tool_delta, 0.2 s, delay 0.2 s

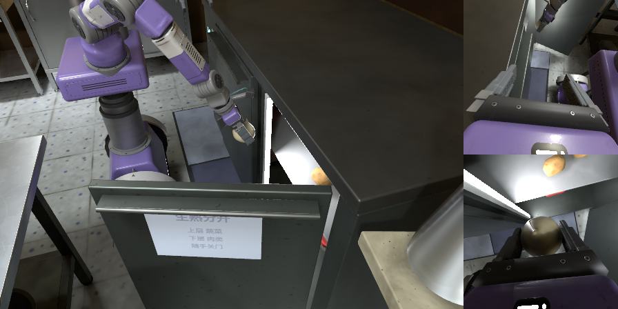R 19 657 867, 47 87 12, 23 1 -97, 72. L -147 387 1324, 24 63 -73, -97 8 -25, 94. Camera 1321, -3 65 76, 100 4 0

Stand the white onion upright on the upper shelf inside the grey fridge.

R482500533500500500492 L470503525
